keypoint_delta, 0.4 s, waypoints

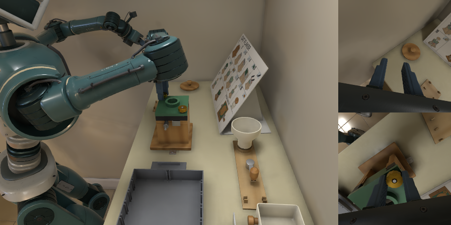R -58 456 878, -1 100 2, 45 -1 89, 29. L -136 382 1241, 60 70 40, 55 0 -83, 29. Base. Camera 618, -4 52 85, 100 8 0

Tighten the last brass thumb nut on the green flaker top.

R500500501500500540495501462 L500500500 B500500500
